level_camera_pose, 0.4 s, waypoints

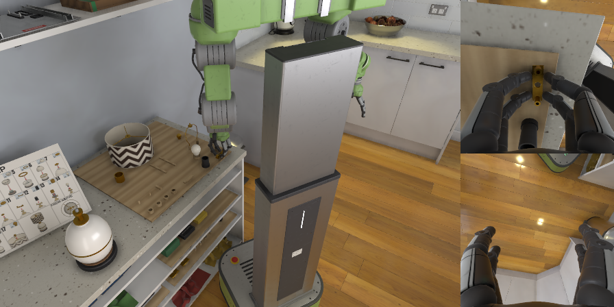R 554 796 1359, 0 100 0, -94 0 34, 126, tips 18 -74 147, 18 74 147, -18 74 147, -18 -74 147. L -74 951 1248, 0 100 0, 85 0 -52, 17, tips 18 17 147, 18 -16 147, -18 -17 147, -18 17 147. Base. Camera 1734, -2 61 79, 100 3 0
R638699590500600500406500534126t500500500i500500500m500500500r500500500 L481738562500600500585500448017t500500500i500500500m500500500r500500500 B500500500

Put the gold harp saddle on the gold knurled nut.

L481738562500600500585500448007t500495500i500505500m500505500r500494500
